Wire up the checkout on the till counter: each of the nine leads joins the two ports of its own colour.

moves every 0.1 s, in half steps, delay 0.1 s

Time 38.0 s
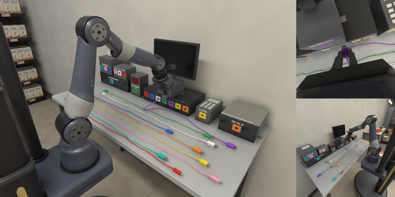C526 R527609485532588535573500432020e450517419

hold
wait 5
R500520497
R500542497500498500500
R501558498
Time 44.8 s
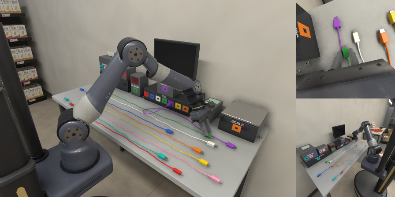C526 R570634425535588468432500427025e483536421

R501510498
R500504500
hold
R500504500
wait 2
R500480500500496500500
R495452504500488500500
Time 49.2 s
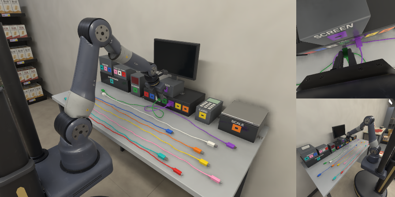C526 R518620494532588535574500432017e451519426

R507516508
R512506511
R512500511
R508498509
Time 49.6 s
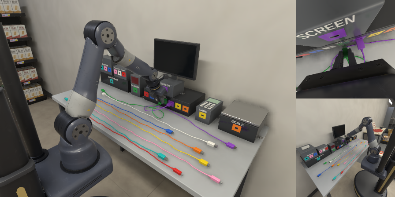C526 R520625496532588535574500432017e454522429

R512498511
R517498518
R520498520
R522498524
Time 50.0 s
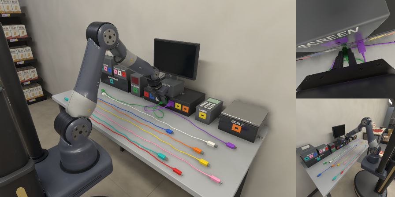C526 R522625498531589534574500432017e456523431

R521498521
R520498520
R515498517
R510498510
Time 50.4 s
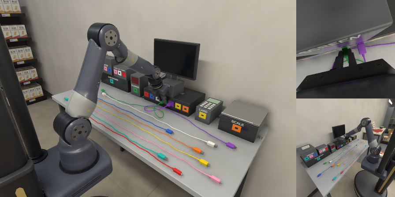C526 R522625498530590533574500432017e457524432

R503498502
R498498496
R498498496
hold
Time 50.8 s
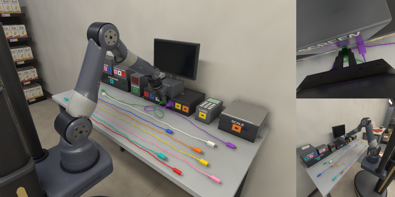C526 R522626498531588535574500432017e456523431

hold
R498498499500500500510
R500498500500500500511
hold
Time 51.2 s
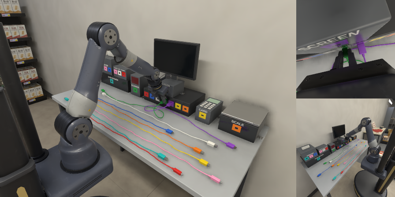C526 R522626498532588535574500432021e456523431

R500496497
R494484491
R482468484
R457450477500496500500
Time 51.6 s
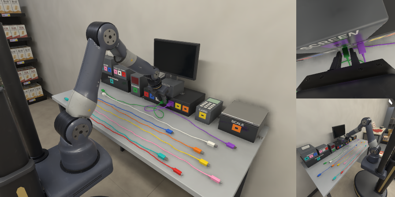C526 R522624498532588535574500432028e455522430

R430444477500490500500
R408456492500480500500
R396478511500474500500
R393490531500470500500
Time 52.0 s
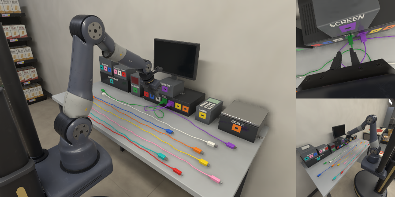C526 R508614494529588538579500439028e443516420

R396496547500466500500
R405500558500466500500
R409502566500466500500
R410504575499466502500
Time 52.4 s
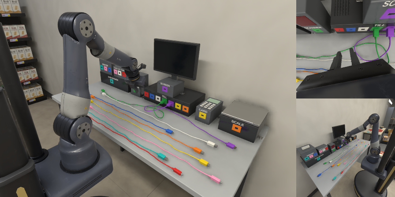C526 R483613506519588544592499462028e436515420

R412504576500464503500
R413504577502464501500
R415502576502466501500
R413502577500466500500
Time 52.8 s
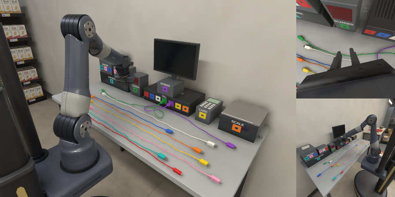C526 R463614523506588547599499488028e435517430

R416502574500464500500
R415504576502464501500
R417504575502466501500
R419506574502466501500
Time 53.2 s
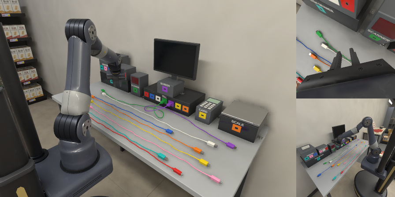C526 R445615540494588547599499514028e433523442

R417510572502466501500
R418522571500468500500
R423534567500470500500
R438540555502474501500
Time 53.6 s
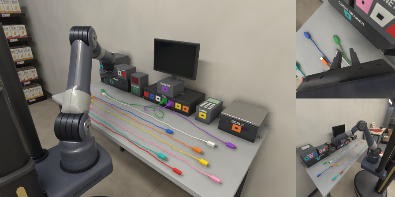C526 R427619557483588543592499538028e429532457

R454538540502480501500
R472526524502488501500
R486516512502494501500
hold
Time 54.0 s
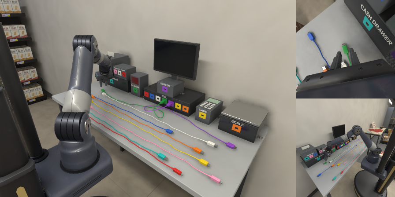C526 R417626565477588541587499550028e427539465

hold
R501496498500500500500
hold
hold
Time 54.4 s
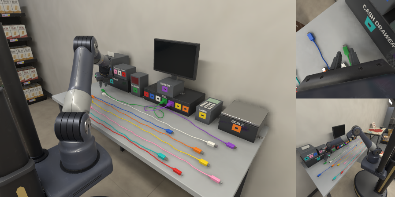C526 R417627565476588541586500550028e427539465

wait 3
R501498496
hold
hold
R501496498
hold
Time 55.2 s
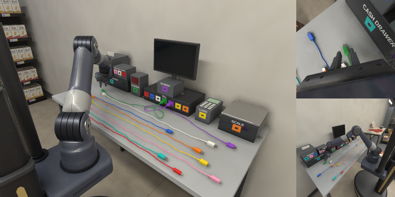C526 R417627565476588541586500550028e427539465

R501500498
R497514500500496500500
R494528505500492500500
R494532505500494500500
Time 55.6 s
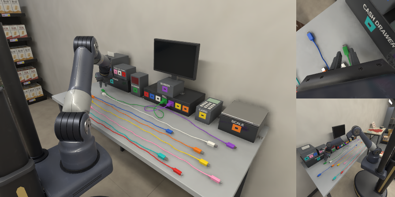C526 R417628565476588541586500551028e427540465

R496528502500496500500
R497522500
R499520502
R500510500
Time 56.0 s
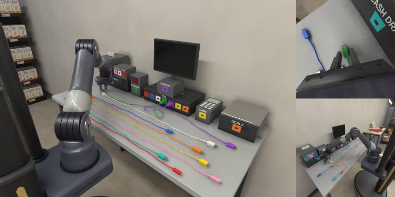C526 R416635567475588540584500554028e427543469

R500502497
hold
R500498497500500500472
hold
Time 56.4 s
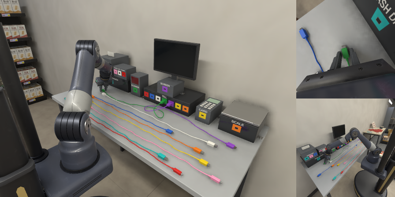C526 R416636567475588540584500554028e427544469

hold
hold
hold
hold
R501478498500502500500
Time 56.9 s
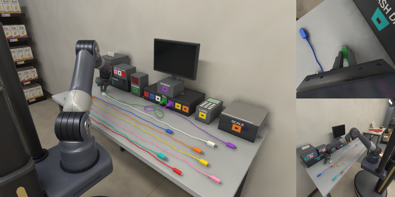C526 R416636567475588540584500554017e427544469

R504454495500508500500
R516432482500522500500
R531424469500536500500
R548438456500546500500
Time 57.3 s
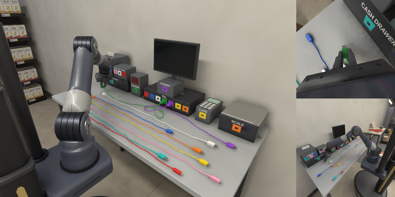C526 R419624564481588543591500540017e427536462

R558460447500552500500
R564470443500556500500
R564472443500556500500
R562472442500558500500
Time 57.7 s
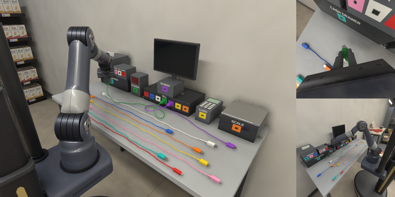C526 R431617553497588547600500506017e428528452

R561472443498558499500
R567472445498556499500
R576474450500556500500
R592480462500552500500
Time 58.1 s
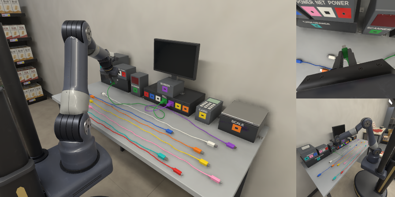C526 R445611541517588544593500464017e428522441

R601486476500546500500
R597492488500538500500
R580496498500526500500
R551498499500514500500
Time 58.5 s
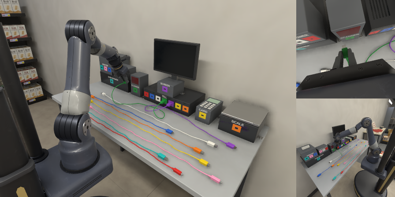C526 R468609537530588536576501435017e433522441

R528498499500508500500
hold
hold
hold
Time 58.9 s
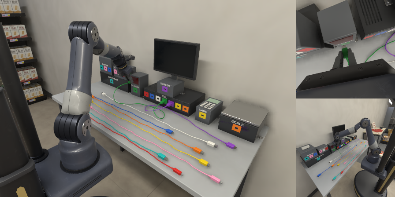C526 R471608537532588535573500432017e435522442

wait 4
R501500498
hold
hold
R500498497
hold
R500508497
R501526498500500497500
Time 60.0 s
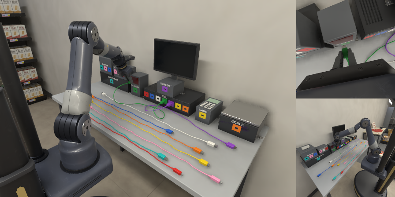C526 R471609537532588535573500432017e434523442

R501548498
R503564500
R503564500
R504550501
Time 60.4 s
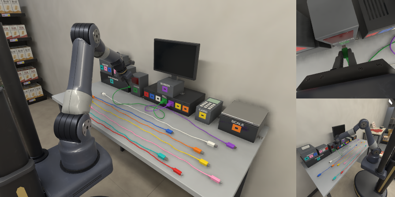C526 R471618538533588534573499432017e435525446

R506530502
R510512507
R512502511
R513498510
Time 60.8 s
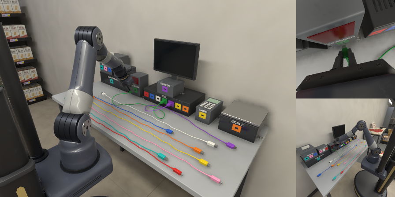C526 R473626539533588535573499432017e437528450

R513498510
R513498513
R517498518
R523498523
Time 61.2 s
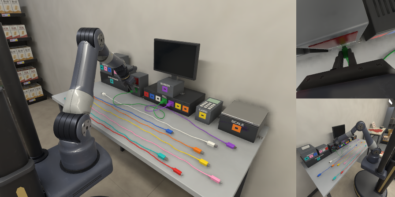C526 R475626541532588534573499432017e438529452

R523500525
R520498520
R517498518
R513498513
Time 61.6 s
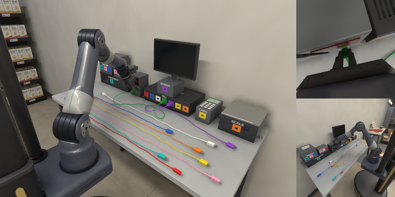C526 R476626542531589532573499432017e439531454

R508498506
R501498498
R498498496
R499498494
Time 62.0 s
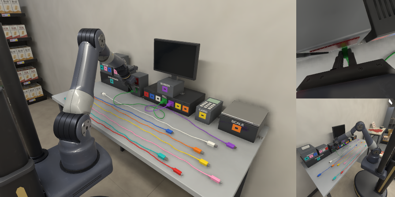C526 R476626542532588534574499432017e438530453

R499498494
hold
hold
R500498497500500500510
R501498498500500500511
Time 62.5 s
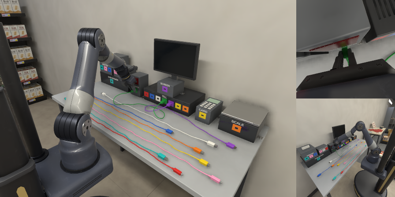C526 R476626542533588535573500432017e438530452

hold
hold
hold
R500496497
R496490492
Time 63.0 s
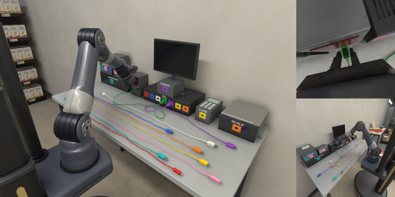C526 R476626542533588535573499432028e438530452

R490480487
R473456477500496500500
R454438468500488500500
R435444470500470500500
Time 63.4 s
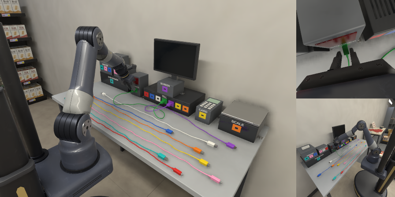C526 R471620539532588536575499434028e435524445

R423468482500454500500
R423484492500446500500
R428490498499444502500
R438496503499444502500
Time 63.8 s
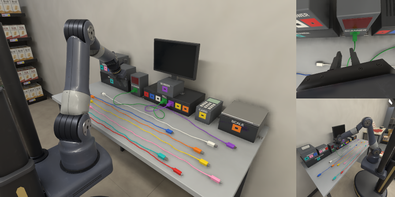C526 R457614536521588543591499459028e431520438

R442502506499442502500
R446504509500442500500
R452506511500444500500
R452506511500444500500
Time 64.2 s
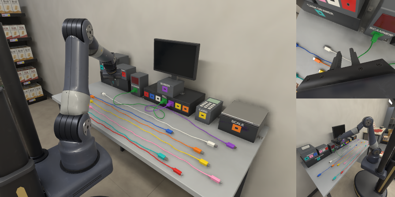C526 R444614537501588547600499500028e431520437

R450510512500444500500
R447520520499444502500
R445536526499444502500
R451546531500452500500
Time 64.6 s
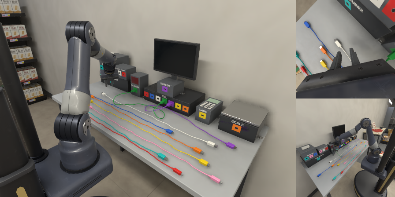C526 R432617541481589542591499542028e432523444

R460546530502462501500
R475532519502476501500
R487518510500488500500
hold
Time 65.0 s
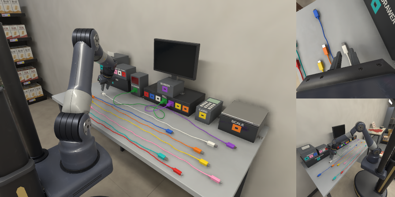C526 R423626548469588535575500567028e432531456

R498500499
hold
hold
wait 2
R496514499502494501500
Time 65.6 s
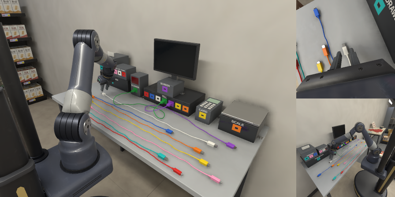C526 R423627548469589535574500567028e432531456

R492528501502490501500
R493530502500490500500
R494526501
R497522500502498501500
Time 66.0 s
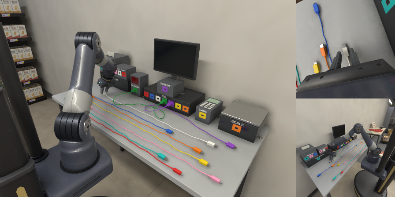C526 R421633549467588533570500572028e432534459

R498518499
R501510498
hold
hold
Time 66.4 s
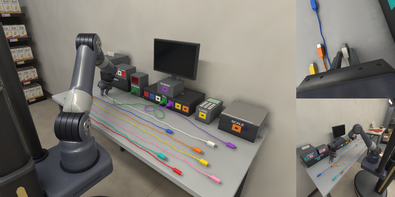C526 R421636549466588533570500572028e432536461

R500498497500500500472
hold
hold
hold
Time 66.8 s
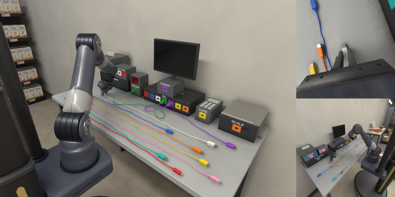C526 R421636549466588533570500572015e432536461

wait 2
R500492500
R500480500500502500500
R501448498500510500500
R504420498500522500500
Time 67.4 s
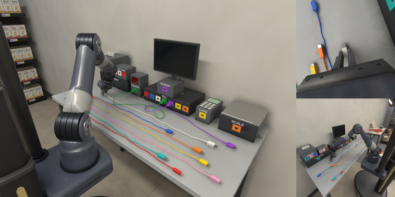C526 R421635549466588533570500571015e432535460

R509416502501536498500
R512426507500548500500
R516432509500554500500
R517436511500556500500
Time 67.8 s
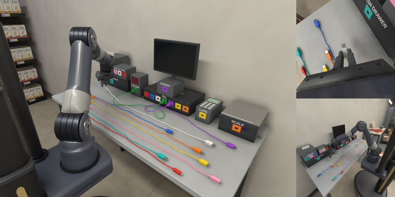C526 R423618550476588541586500551015e429528451

R518440509500556500500
R518442509500556500500
R518440509500558500500
R517442508500558500500
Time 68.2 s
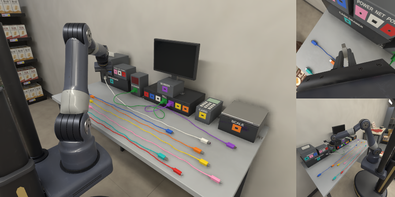C526 R427603553498588547600500506015e425524445

R517442508502556501500
R522442511502556501500
R530452520500556500500
R538462529500556500500
